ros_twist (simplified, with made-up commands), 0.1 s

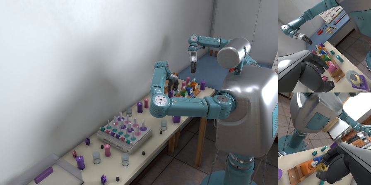R 500 -260 982, 0 1 -100, -47 88 1, 19, tips 15 29 124, 24 63 125, 6 63 125. L 457 106 998, 0 0 -100, -1 100 0, 36, tips 15 -21 124, 24 -72 126, 6 -72 125. Base. Camera -222 1298 1784, 53 -68 -50, -79 -61 -2

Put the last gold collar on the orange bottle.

right_twist: {linear: {x: -0.018, y: 0.014, z: -0.003}, angular: {x: -0.06, y: -0.02, z: 1.19}}
right_gripper: {position: 0.004}
right_thumb: {thumb_x: 0.000, thumb_y: 0.000, thumb_z: 0.000}
right_index: {index_x: 0.000, index_y: 0.000, index_z: 0.000}
right_middle: {middle_x: 0.000, middle_y: 0.000, middle_z: 0.000}
left_twist: {linear: {x: 0.000, y: 0.000, z: 0.000}, angular: {x: 0.00, y: 0.00, z: 0.00}}
left_gripper: {position: 0.036}
left_thumb: {thumb_x: 0.000, thumb_y: 0.000, thumb_z: 0.000}
left_index: {index_x: 0.000, index_y: 0.000, index_z: 0.000}
left_middle: {middle_x: 0.000, middle_y: 0.000, middle_z: 0.000}
cmd_vel: {linear: {x: 0.000, y: 0.000}, angular: {z: 0.00}}
